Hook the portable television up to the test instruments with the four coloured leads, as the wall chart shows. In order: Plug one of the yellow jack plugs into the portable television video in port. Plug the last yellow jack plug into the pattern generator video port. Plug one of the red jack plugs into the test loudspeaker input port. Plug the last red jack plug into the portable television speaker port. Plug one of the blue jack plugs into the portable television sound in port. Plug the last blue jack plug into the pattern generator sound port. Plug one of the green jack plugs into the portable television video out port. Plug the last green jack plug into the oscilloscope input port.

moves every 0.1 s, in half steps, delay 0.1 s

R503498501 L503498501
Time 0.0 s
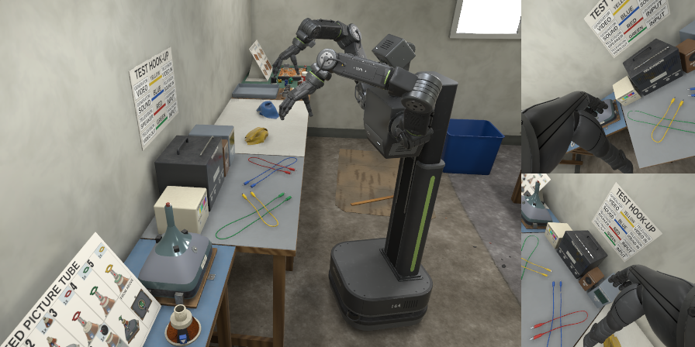C530 R526620669500600500401500485081t513490603i518589604m503590605r489590602l476588586e601593727 L530626558500600500599500515080t513510603i518411604m503410605r489410602l476412586e620599530

R503494501 L503494501
R503484501e497484499 L503484501e498484501
R503468501e497468499 L503468501e498468501
R502450499e497452499 L503450501e498452501
R503436501e498444496 L503436501e497444503
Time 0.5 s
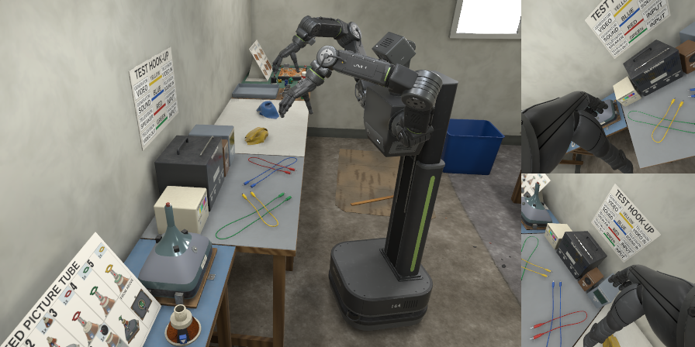C530 R526615670500600500401500486081t513490603i518589604m503590605r489590602l476588586e601589727 L530622558500600500599500515080t513510603i518411604m503410605r489410602l476412586e620595530

R503434501e498442496 L503432501e497442503
R503436501e498442496 L502434499e497442503
R503442501e499444498 L502440499e498444501
R502444499e497444499 L502446499e498446501
R502444499e497446499 L503446501e498446501
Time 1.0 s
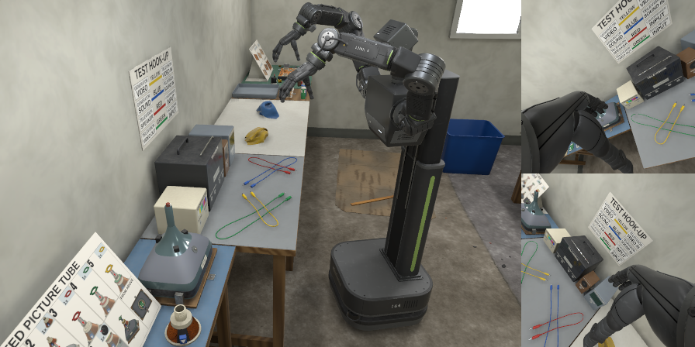C530 R526603670500600500401500486081t513490603i518589604m503590605r489590602l476588586e601577726 L530609558500600500599500515080t513510603i518411604m503410605r489410602l476412586e620583530

R503446501e497446499 L503446501e498446501
R503446501e500446500 L503446501e498446501
R503448501e500446500 L503446501e498446501
R504454500e498448501 L503454501e499448498
R504466500e497458503 L503466501e498458496
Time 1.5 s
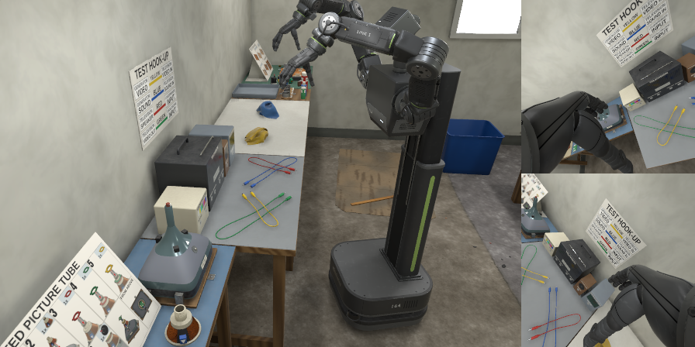C530 R526592669500600500401500486081t513490603i518589604m503590605r489590602l476588586e601566726 L530598558500600500599500515080t513510603i518411604m503410605r489410602l476412586e620572530

hold
hold
hold
hold
B501502498
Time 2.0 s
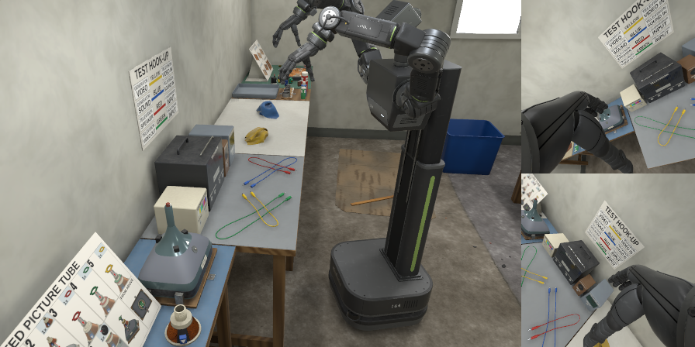C530 R526590669500600500401500486081t513490603i518589604m503590605r489590602l476588586e601563727 L530596558500600500599500515080t513510603i518411604m503410605r489410602l476412586e620569530

R503498501 L504498500 B507509493
B515519485
B523529477
B529538470
B535544465
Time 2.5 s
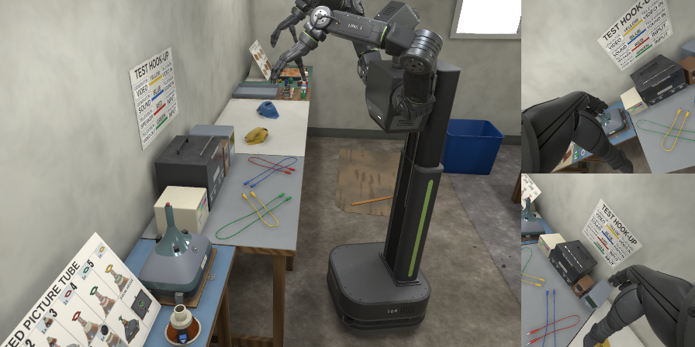C530 R523590667500600500400500491081t513490603i518589604m503590605r489590602l476588586e600563720 L521596555500600500600500510080t513510603i518411604m503410605r489410602l476412586e611569523

B538548461
B540550460
B539549460
B537546463
B532541467
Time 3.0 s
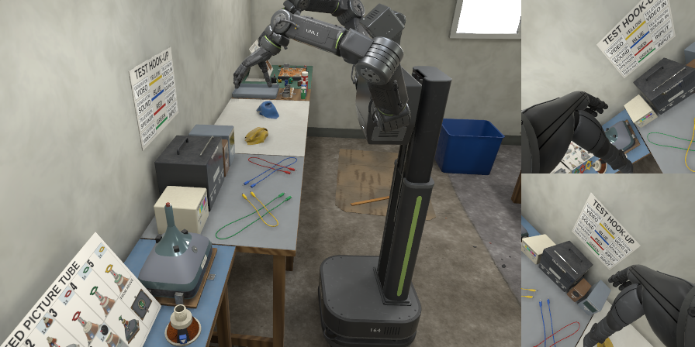C530 R511590655500600500400500505081t513490603i518589604m503590605r489590602l476588586e595563700 L492597546500600500600500495080t513510603i518411604m503410605r489410602l476412586e578569502

B526533473
B519524481
B511514489
hold
hold
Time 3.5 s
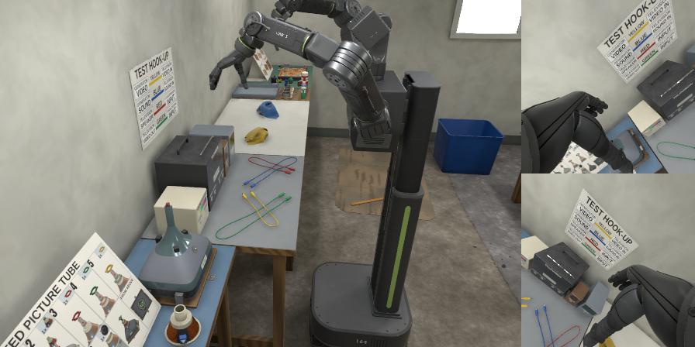C530 R503590651500600500401500513081t513490603i518589604m503590605r489590602l476588586e591563687 L477597543501600500599499488080t513510603i518411604m503410605r489410602l476412586e557569492

hold
hold
hold
hold
hold
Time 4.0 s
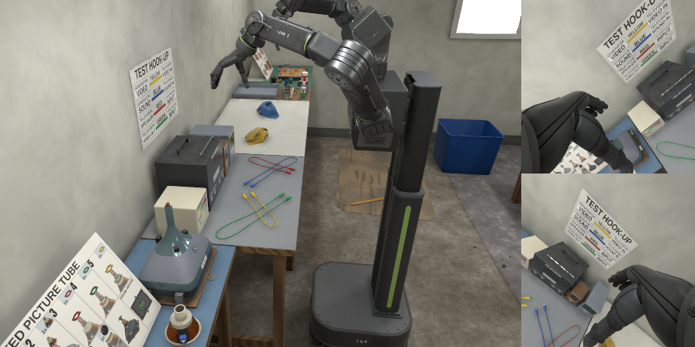C530 R504590652500600500401500512081t513490603i518589604m503590605r489590602l476588586e591563687 L478596543500600500599500488080t513510603i518411604m503410605r489410602l476412586e557569492

hold
hold
hold
hold
hold
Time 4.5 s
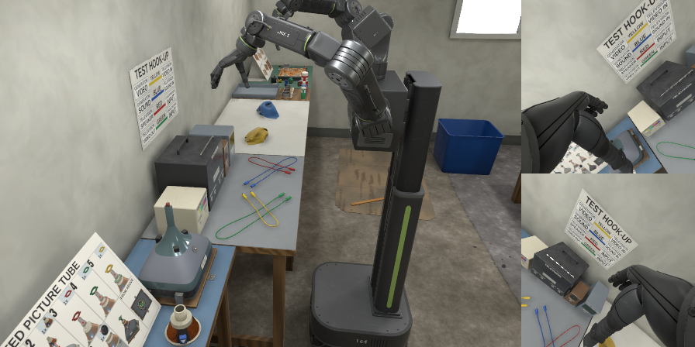C530 R504590652500600500401500512081t513490603i518589604m503590605r489590602l476588586e591563687 L478596543500600500599500488080t513510603i518411604m503410605r489410602l476412586e557569492

hold
Li499500500m500510501r500506501l500501500
Li497500500m500537490r500528499l501515506
Li496500500m501550470r501552479l504541500
Li496500500m502539461r502549457l506553479
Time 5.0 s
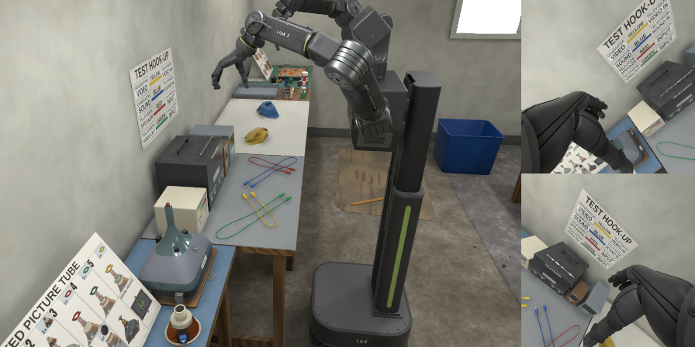C530 R504590652500600500401500512081t513490603i518589604m503590605r489590602l476588586e591563687 L478596543500600500599500488070t513510603i515411604m504445596r491438600l478429591e557569492

Lm502518469r501529459l504539462
Lm501504486l502515466
Lm500502494r500500490l500501483
Lm500501496r500499495l501500495
L504500498l500500496
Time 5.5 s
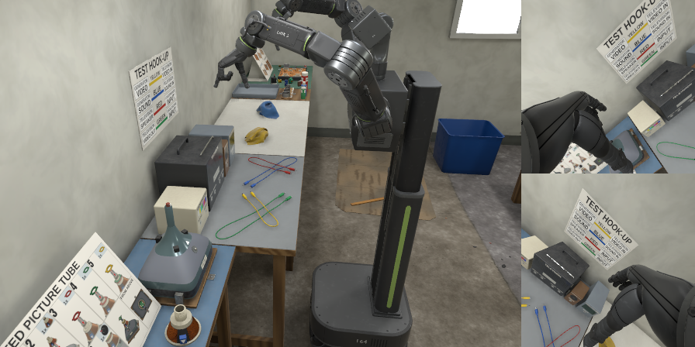C530 R504590652500600500401500512081t513490603i518589604m503590605r489590602l476588586e591563687 L478596543500600500599500488060t513511603i513412604m505464564r491467557l482467553e557569492

L503508490502496499500l500500498
L499522472505488496500
L497544450507478491500l500500499
L497570424511468485500e509524468
L500598400515458479500e513534458
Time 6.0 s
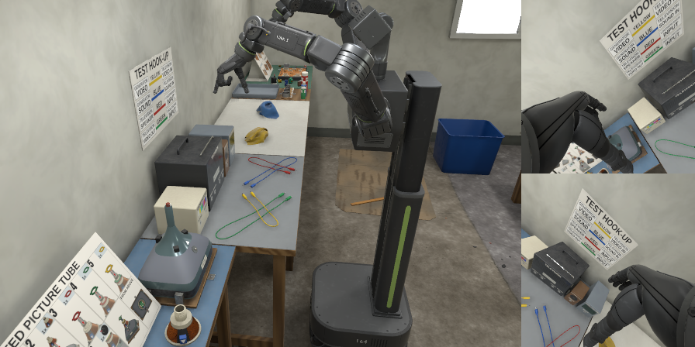C530 R504590652500600500401500512081t513490603i518589604m503590605r489590602l476588586e591563687 L477602537504600504600496498060t513511603i513412604m505464562r491466556l482467550e558572488

L509628384517448474500e517546448
L523656372519440468500e520558438
L540680369522434465500e527568433
L558696373522430465500e533576433
L573700382519432468500e541582436
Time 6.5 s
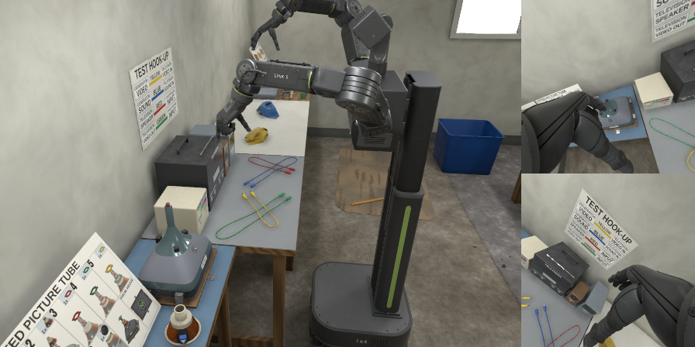C530 R504590651500600500401500512081t513490603i518589604m503590605r489590602l476588586e591563687 L481630514519596522591475532060t513511603i513412604m505464562r492466556l482467550e561581478

L580690394514438475500e546580442
L574668407507450484500e549576450
L564642418501462497500
L548620433495474509500e550566464
L535604453492486518500e544568471
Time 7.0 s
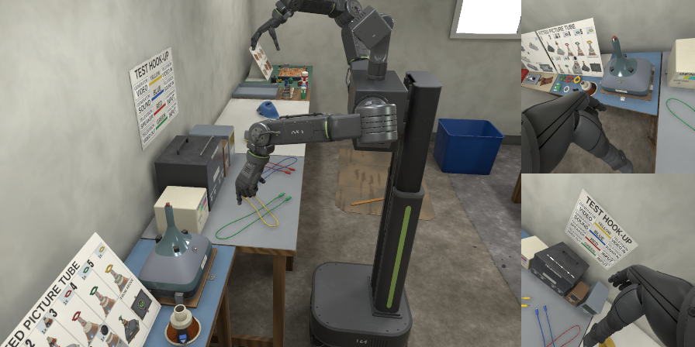C530 R504590651500600500401500512081t513490603i518589604m503590605r489590602l476588586e591563687 L495668492517591537569462561060t513511603i513412604m505464562r492466556l482467550e574600464

L523596478492496523500e536568477
L515590505493504525500e527572480
L507584534497512525500e515576485
L503576561500518526500e505576487
L499566582504524526500e493570492
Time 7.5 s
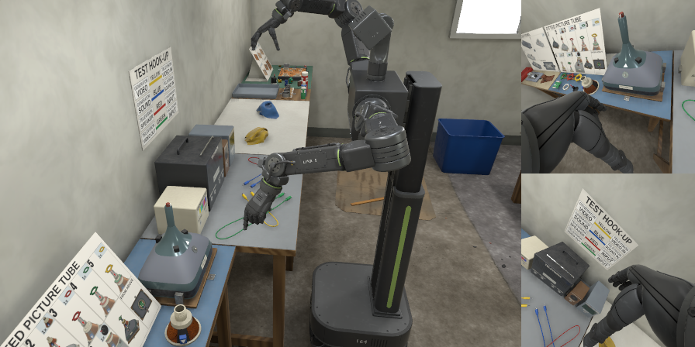C530 R504590651500600500401500512081t513490603i518589604m503590605r489590602l476588586e591563687 L498687493503594535576475561060t513511603i513412604m505464562r492466556l482467550e579615460

L496554601507530527500e482562499
L499544613509534527500
L502532616508536525500
L506522614509536522500e470540506
L510514608508536520500e470534506
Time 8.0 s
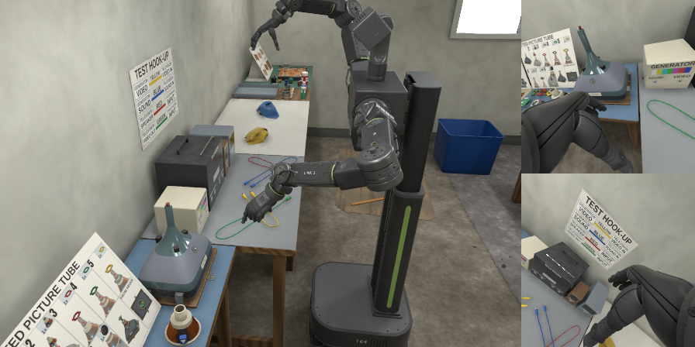C530 R504590651500600500401500512081t513490603i518589604m503590605r489590602l476588586e591563687 L497696513495592539589487543060t513511603i513412604m505464562r492466556l482467550e575624460

L513508601508534519500e469528508
L515502589508532519500e471520508
L516498576506528515500e471510508
Re497504499 L514496561505524511500e473498507
L512496545504518509500e478494505
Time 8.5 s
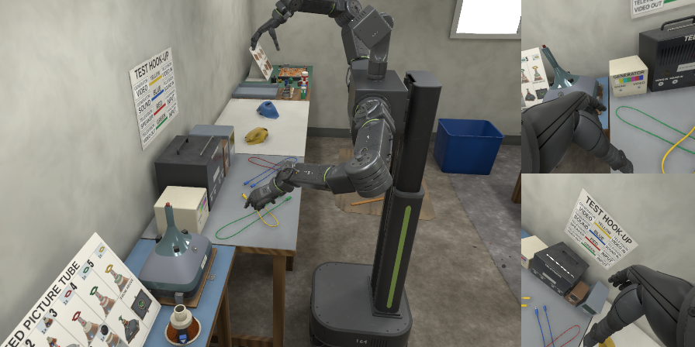C530 R504590651500600500401500512081t513490603i518589604m503590605r489590602l476588586e591562687 L499697532493589545598497521060t513511603i513412604m505464562r492466556l482467550e570630462

L509498529502512506500
L509498516
hold
L503498503
hold
hold
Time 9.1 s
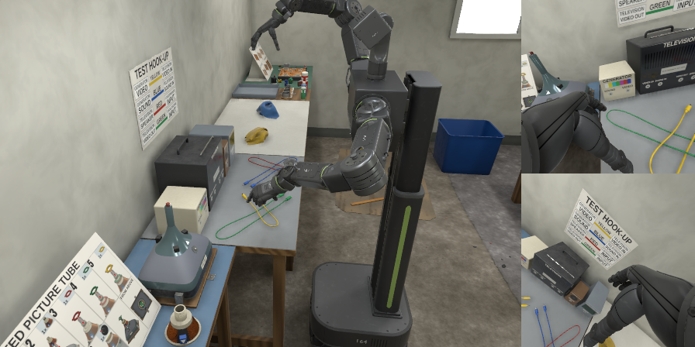C530 R504590651500600500401500512081t513490603i518589604m503590605r489590602l476588586e591563687 L500697537494588547599500514060t513511603i513412604m505464562r492466556l482467550e567629463

hold
hold
hold
L504498500
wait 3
L502500504i500501500
L500504511500498500500t500494501i500506501
L499512524500496500500t500491499i500511494
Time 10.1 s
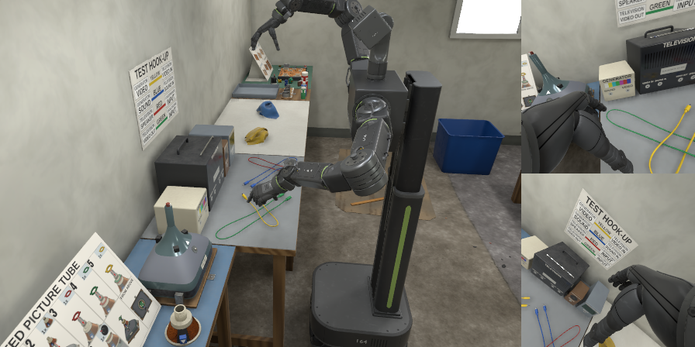C530 R504590651500600500401500512081t513490603i518589604m503590605r489590602l476588586e591563687 L501697537494588547599500514059t513510603i513414605m505464562r492466556l482467550e567629463

L497524551500494500500t500488495i500510491
L494536576500490500500t500487488i500507488
L491548601500486500500t500488488i500507489e393556561
L489556617500482500500t501488491i501510494e382572583
L491560627501482502500t501489496i501511497e383578600
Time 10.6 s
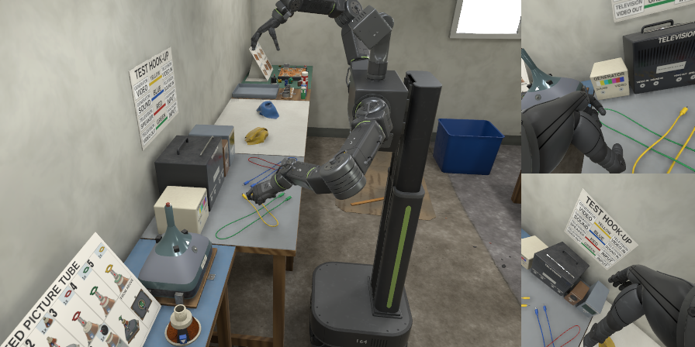C530 R504590651500600500401500512081t513490603i518589604m503590605r489590602l476588586e591563687 L499704550491588546598499520032t513491593i513430593m505464562r492466556l482467550e555635468

L490562629499480503500t501491498i501510499e393584613
L491562631499482503500t501489500i501508500e408586624
L491562631500480500500e424586632
L490562629500480500500i500504500e440582639
L491562627500480500500t499501498i501507497m500500499r500500499e456576641
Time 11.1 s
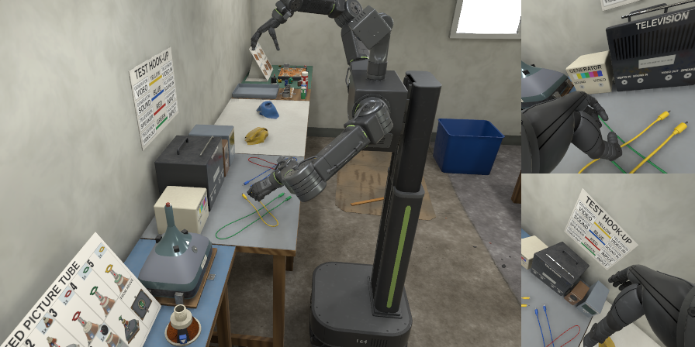C530 R504590652500600500401500512081t513490603i518589604m503590605r489590602l476588586e591563687 L496718579484588544594500534010t515476591i514444592m505464562r492466556l482467550e531655497

L490558619501482502500t499505499i500502500m500499500r500500499e471568635
L494552606501484502500t500500499r500499500e483558623
L496540580t501498501m500500501r500500501
L497526555500492500500
L499514529t501493497i502508496m500500499r500500499
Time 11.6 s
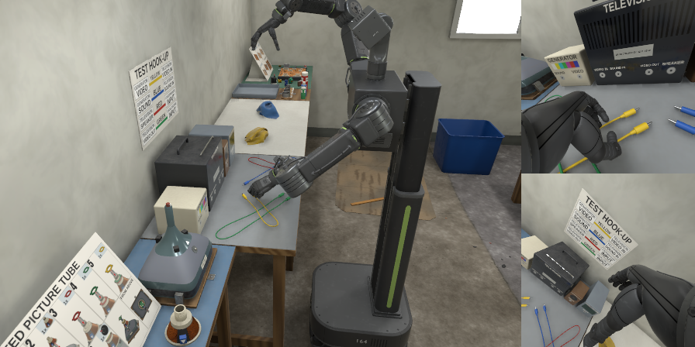C530 R504590652500600500401500512081t513490603i518589604m503590605r489590602l476588586e591563687 L495728599480588542590500543009t514477590i515446592m505463562r492466556l482467550e528665517

Lt500499500i500501500m499500500r500500499
Li500499500m500499500
Lm500500501
Lr500500501
hold
hold
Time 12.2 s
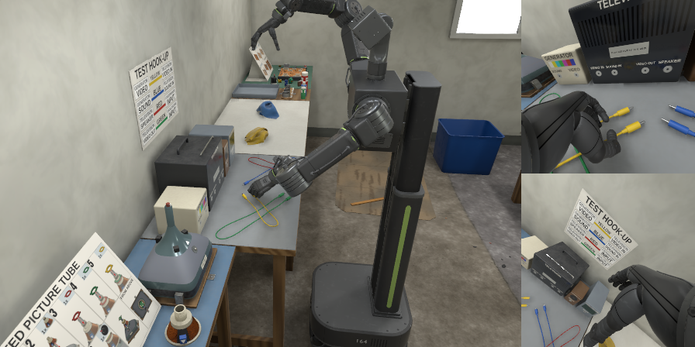C530 R504590652500600500401500512081t513490603i518589604m503590605r489590602l476588586e591563687 L494729601479588542589500545008t515475591i515446591m505463563r492466556l482467550e528667522

hold
L499498498
L498498496
hold
L501500497
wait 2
L500502504
L496508512
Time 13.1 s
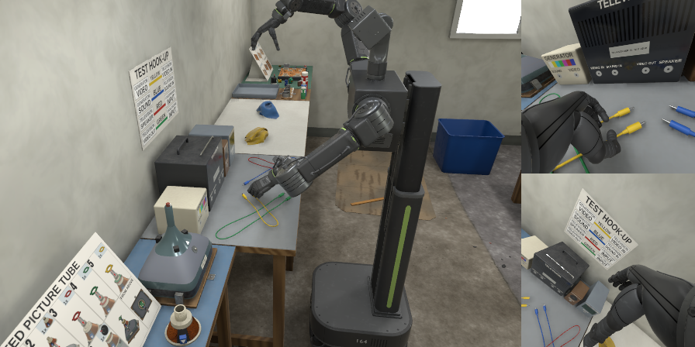C530 R504590652500600500401500512081t513490603i518589604m503590605r489590602l476588586e591563687 L494729601479588542589500545008t515475591i515446591m505463563r492466556l482467550e528667522

L490514523
L485522532
L482524535498500501500
L483526533
L488526524
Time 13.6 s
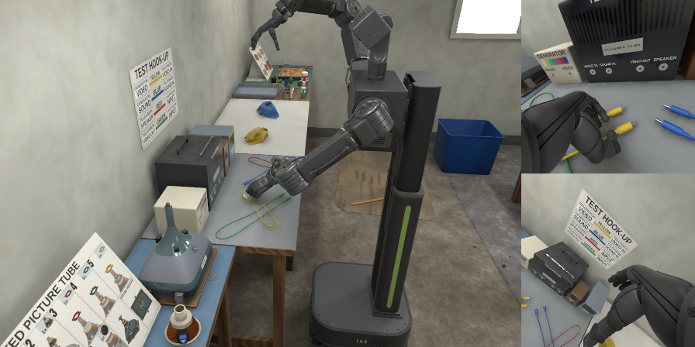C530 R504590652500600500401500512081t513490603i518589604m503590605r489590602l476588586e591563687 L491733607479588542590500545008t515475591i515446591m505463563r492466556l482467550e528670529

L493526516e503506529
L497520508
L499514503
L500508500
hold
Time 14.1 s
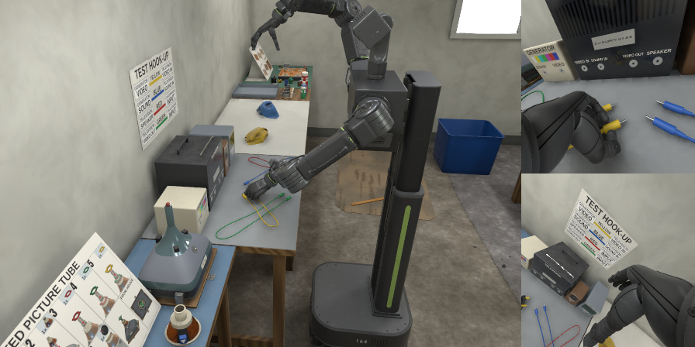C530 R504590652500600500401500512081t513490603i518589604m503590605r489590602l476588586e591563687 L490738610479589541590500545008t515475591i515446591m505463563r492466556l482467550e529671533

hold
hold
Lt500497500i500502501
Lt500495500i500504501
hold
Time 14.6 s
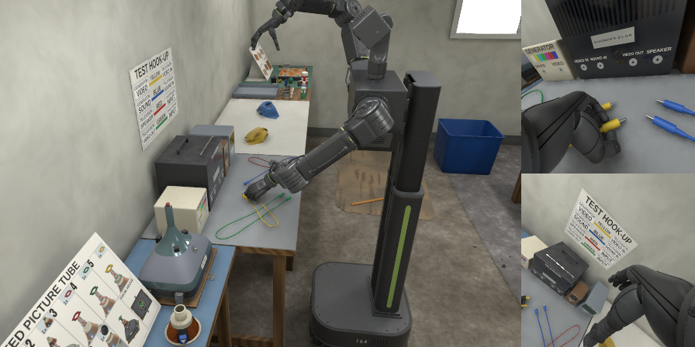C530 R504590652500600500401500512081t513490603i518589604m503590605r489590602l476588586e591563687 L490739610479589541589500545006t515474591i515447592m505463563r492466556l482467550e529671533

Li501505500
Lt500502499i500501499
Lt500499498i500504497m500500499r500500499
Lt501496497i501505496m500500497r500500497l501500498
hold
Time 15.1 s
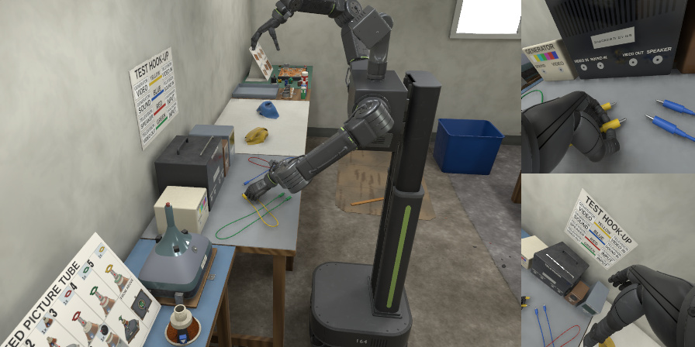C530 R504590652500600500401500512081t513490603i518589604m503590605r489590602l476588586e591563687 L490739610479589541589500545003t515472590i515450591m505463562r492466555l482467550e529671533

L502500499t501495498i501505498m500500497
L502504499m500500497r500500498l501500498
L502506499i500504499r500500498
L502506499t500495498m500500497r500500498l501500498
Lr500500498l500500498
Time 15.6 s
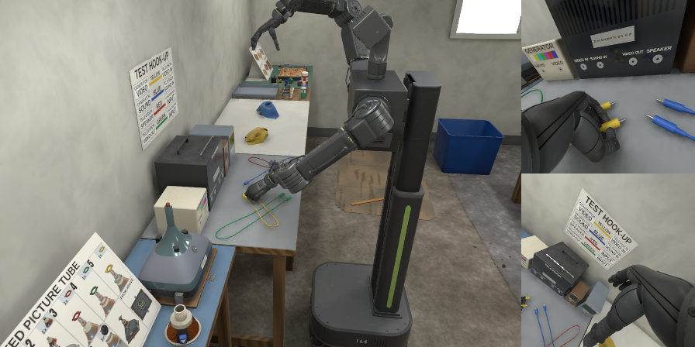C530 R504590652500600500401500512081t513490603i518589604m503590605r489590602l476588586e591563687 L490739610479589541589500545002t515472589i515451591m505463558r492466552l483467547e529671533

hold
Li501505499m500500498r500500498l500500498
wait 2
L502500499m500499498r500499498l500499499
L502494499502498499500
L502480499504494498500
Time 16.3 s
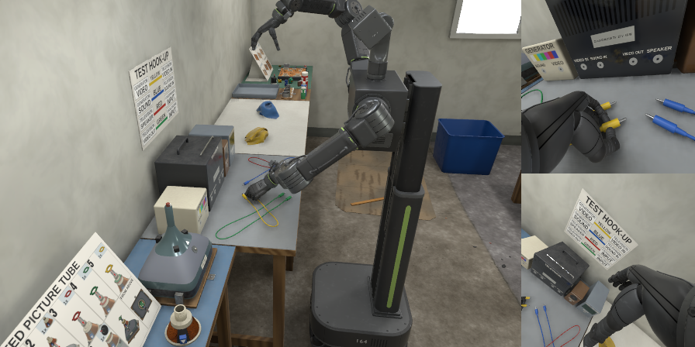C530 R504590652500600500401500512081t513490603i518589604m503590605r489590602l476588586e591563687 L490739610479589541589500545002t515472589i516451591m505463554r492466548l482467544e529671533

L501466497509488496500
L496446491516480491500t501494498i501506497r500499499l500499500
L489432483524470486500e490482470
L477424470532458483500e490480461
L465426456537450479500e492480454
